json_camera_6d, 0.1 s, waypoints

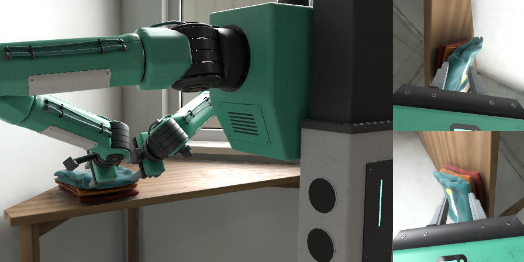R -174 104 1327, -52 43 73, 28 90 -33, 40. L -272 113 1257, -42 43 80, -29 -90 33, 40. Base. Camera 347, 1 -99 -12
{"right": {"position": [-0.174, 0.104, 1.327], "rotation": [0.805, -0.033, 0.592, 0.281, 0.901, -0.331], "gripper": 0.040}, "left": {"position": [-0.272, 0.113, 1.257], "rotation": [-0.861, 0.095, -0.500, -0.292, -0.897, 0.332], "gripper": 0.040}, "base": [0.000, 0.000, 0.000]}

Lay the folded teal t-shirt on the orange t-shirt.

{"right": {"position": [-0.167, 0.105, 1.317], "rotation": [0.805, -0.031, 0.592, 0.293, 0.890, -0.350], "gripper": 0.040}, "left": {"position": [-0.268, 0.114, 1.251], "rotation": [-0.860, 0.095, -0.501, -0.295, -0.893, 0.338], "gripper": 0.040}, "base": [0.000, 0.000, 0.000]}
